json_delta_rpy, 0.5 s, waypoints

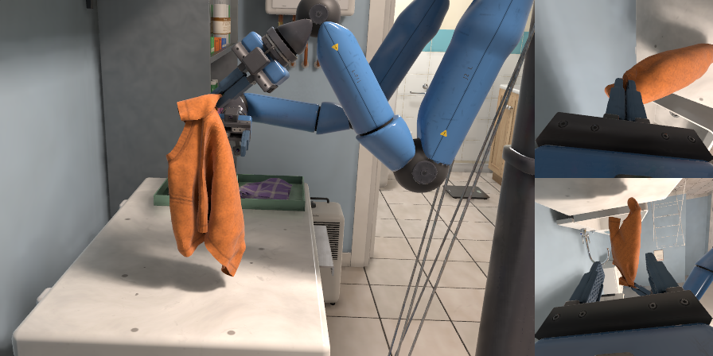R 563 -55 210, 2 96 -29, -100 0 -4, 66. L 550 187 359, 75 -2 -66, -63 25 -73, 6. Base. Camera 433 1150 502, 3 -96 -29, -100 -4 2

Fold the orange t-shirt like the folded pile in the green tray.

{"right": {"position": {"x": -1.5, "y": 11.2, "z": 4.0}, "rotation": {"roll": 8.7, "pitch": 1.8, "yaw": 0.5}}, "left": {"position": {"x": 6.5, "y": 11.9, "z": 42.4}, "rotation": {"roll": -8.4, "pitch": -6.1, "yaw": 7.4}, "grip": 0.04}, "base": {"forward": 0.0, "left": 0.1, "turn_left": 0.0}}
